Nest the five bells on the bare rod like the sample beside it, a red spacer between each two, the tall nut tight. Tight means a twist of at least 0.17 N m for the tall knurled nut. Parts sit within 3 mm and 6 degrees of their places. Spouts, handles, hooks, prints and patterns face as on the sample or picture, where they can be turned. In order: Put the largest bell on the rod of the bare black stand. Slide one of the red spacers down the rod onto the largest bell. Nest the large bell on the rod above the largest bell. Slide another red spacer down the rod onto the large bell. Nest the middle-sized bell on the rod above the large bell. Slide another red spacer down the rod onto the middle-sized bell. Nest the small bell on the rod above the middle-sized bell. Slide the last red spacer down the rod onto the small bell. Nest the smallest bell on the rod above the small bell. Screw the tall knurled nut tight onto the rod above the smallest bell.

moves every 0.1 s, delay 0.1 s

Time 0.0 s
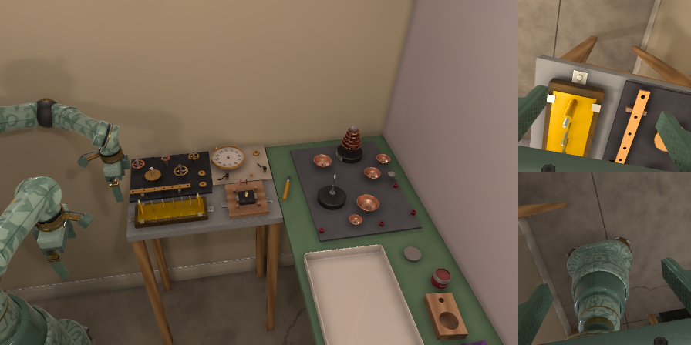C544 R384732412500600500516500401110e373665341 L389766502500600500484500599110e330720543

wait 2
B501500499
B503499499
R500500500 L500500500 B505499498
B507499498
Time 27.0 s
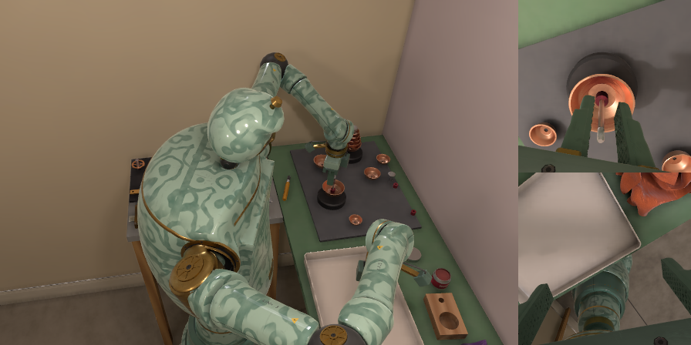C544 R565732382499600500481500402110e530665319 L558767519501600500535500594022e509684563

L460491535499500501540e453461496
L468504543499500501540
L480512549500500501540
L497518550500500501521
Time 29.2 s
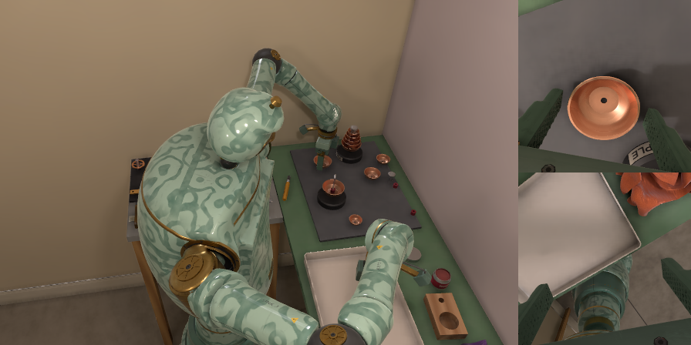C544 R565732382499600500481500402110e530665319 L562789559499600499535501594082e508686563

L500499500500501500479
hold
hold
hold
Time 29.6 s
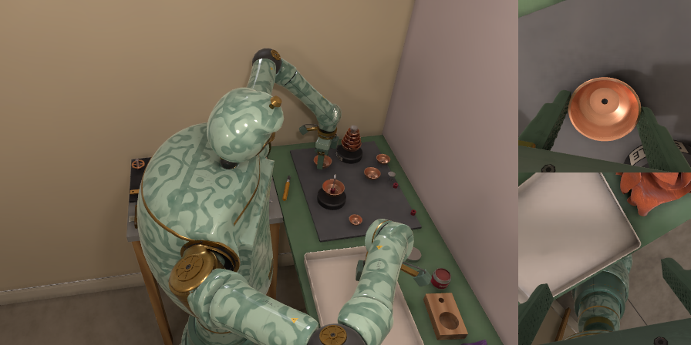C544 R565732382499600500481500402110e530665319 L562789559499600499536501593067e508686563

L500498499
L500487498
L500475495e488490500
L501464486e484488500
L502458476
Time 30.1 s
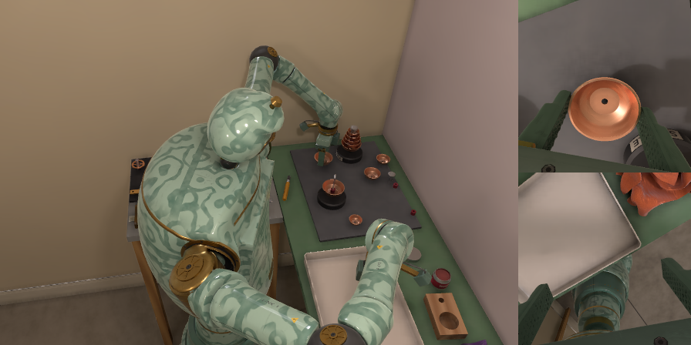C544 R565732382499600500481500402110e530665319 L562778555500600499536501593067e504682563

L503458468500499500500
L504462463
L505465460500500500500
L504468458
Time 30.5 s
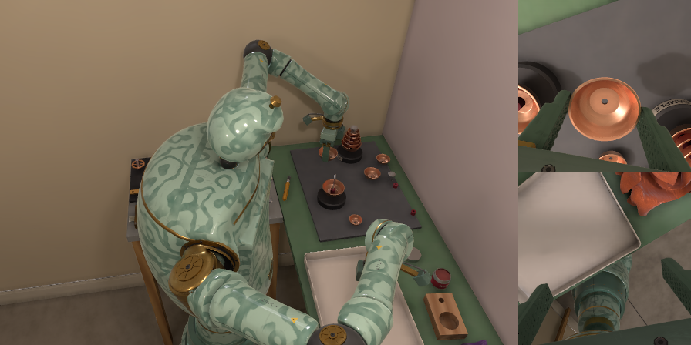C544 R565732382499600500481500402110e530665319 L563763541500600500536500593067e501678563

L504471456
L504475454
L505483455
L505493459
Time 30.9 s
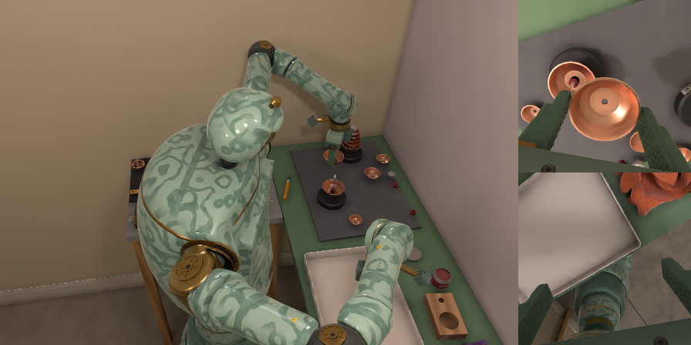C544 R565732382499600500481500402110e530665319 L565753520500600500536500593067e507681562

L503505472
L501513485
L500511494
hold
